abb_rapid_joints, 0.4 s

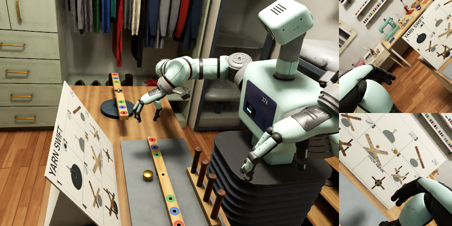R joints 79 37 -48 117 102 -141 131, 484 -48 163, 1 -2 -100, 100 -1 1, 40, tips 12 13 104, 18 66 106, 3 66 105. L joints 71 126 -33 107 143 -91 44, 381 432 371, 0 0 -100, -100 0 0, 81, tips 13 10 103, 18 -89 104, 3 -90 105. Torso joints 221. Base. Camera 647 684 626, -27 -83 -50, -96 24 13
T_ROB_R: MoveAbsJ [79.3,37.1,-47.8,116.7,101.9,-140.7,131.5], vmax, fine, tool0;
T_ROB_R: g_MoveTo 40.2;
T_ROB_R: Set_thumb [12.3,13.0,104.3];
T_ROB_R: Set_index [17.5,65.8,105.7];
T_ROB_R: Set_middle [3.1,65.8,105.3];
T_ROB_L: MoveAbsJ [71.1,125.8,-33.1,107.4,143.5,-91.5,43.9], vmax, fine, tool0;
T_ROB_L: g_MoveTo 80.6;
T_ROB_L: Set_thumb [12.7,10.3,103.3];
T_ROB_L: Set_index [17.8,-89.0,104.3];
T_ROB_L: Set_middle [3.5,-89.5,105.2];
Set_torso [221.1];
Set_base [0.0,0.0,0.0];

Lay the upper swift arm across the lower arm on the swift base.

T_ROB_R: MoveAbsJ [89.4,28.9,-60.1,114.2,103.1,-137.2,143.7], vmax, fine, tool0;
T_ROB_R: g_MoveTo 40.7;
T_ROB_R: Set_thumb [11.9,12.1,104.3];
T_ROB_R: Set_index [17.5,66.3,105.6];
T_ROB_R: Set_middle [3.2,65.9,105.3];
T_ROB_L: MoveAbsJ [71.0,125.7,-32.7,107.3,143.6,-91.8,44.2], vmax, fine, tool0;
Set_torso [220.2];
Set_base [0.0,0.1,0.0];
